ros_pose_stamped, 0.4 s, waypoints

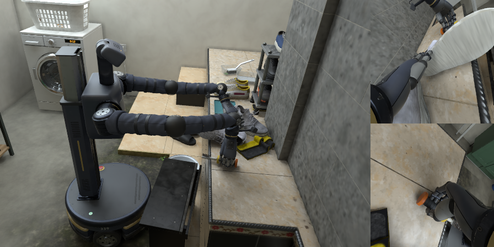R 656 -279 696, 9 32 -94, -26 -91 -34, 20, tips 16 30 124, 21 66 125, 4 65 125, -12 63 121, -28 63 109. L 720 36 712, 6 -19 -98, -32 93 -20, 29, tips 56 -104 74, 27 -144 96, 4 -153 102, -18 -145 97, -40 -123 85. Base. Camera 270 -1307 1564, 12 84 -53, 99 -11 6
right_pose: {position: {x: 0.6555, y: -0.2788, z: 0.6965}, orientation: {x: -0.976, y: 0.138, z: -0.024, w: 0.169}}
right_gripper: {position: 0.0203}
right_thumb: {thumb_x: 0.0158, thumb_y: 0.0300, thumb_z: 0.1239}
right_index: {index_x: 0.0206, index_y: 0.0656, index_z: 0.1251}
right_middle: {middle_x: 0.0039, middle_y: 0.0650, middle_z: 0.1247}
right_ring: {ring_x: -0.0122, ring_y: 0.0631, ring_z: 0.1214}
right_little: {little_x: -0.0279, little_y: 0.0628, little_z: 0.1094}
left_pose: {position: {x: 0.7197, y: 0.0359, z: 0.7118}, orientation: {x: -0.163, y: 0.981, z: -0.100, w: 0.015}}
left_gripper: {position: 0.0294}
left_thumb: {thumb_x: 0.0558, thumb_y: -0.1040, thumb_z: 0.0741}
left_index: {index_x: 0.0268, index_y: -0.1438, index_z: 0.0963}
left_middle: {middle_x: 0.0041, middle_y: -0.1531, middle_z: 0.1017}
left_ring: {ring_x: -0.0179, ring_y: -0.1454, ring_z: 0.0970}
left_little: {little_x: -0.0397, little_y: -0.1226, little_z: 0.0851}
base: {forward: 0.0000, left: 0.0000, turn_left: 0.000}

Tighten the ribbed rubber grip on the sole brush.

right_pose: {position: {x: 0.6534, y: -0.2776, z: 0.6973}, orientation: {x: -0.990, y: -0.009, z: 0.001, w: 0.142}}
right_gripper: {position: 0.0056}
right_thumb: {thumb_x: 0.0160, thumb_y: 0.0400, thumb_z: 0.1207}
right_index: {index_x: 0.0211, index_y: 0.0602, index_z: 0.1235}
right_middle: {middle_x: 0.0040, middle_y: 0.0624, middle_z: 0.1238}
right_ring: {ring_x: -0.0119, ring_y: 0.0613, ring_z: 0.1207}
right_little: {little_x: -0.0279, little_y: 0.0627, little_z: 0.1094}
left_pose: {position: {x: 0.7198, y: 0.0360, z: 0.7112}, orientation: {x: -0.164, y: 0.981, z: -0.099, w: 0.015}}
left_gripper: {position: 0.0293}
left_thumb: {thumb_x: 0.0556, thumb_y: -0.1037, thumb_z: 0.0746}
left_index: {index_x: 0.0265, index_y: -0.1431, index_z: 0.0975}
left_middle: {middle_x: 0.0041, middle_y: -0.1538, middle_z: 0.1019}
left_ring: {ring_x: -0.0179, ring_y: -0.1453, ring_z: 0.0971}
left_little: {little_x: -0.0396, little_y: -0.1223, little_z: 0.0854}
base: {forward: 0.0001, left: 0.0000, turn_left: 0.000}
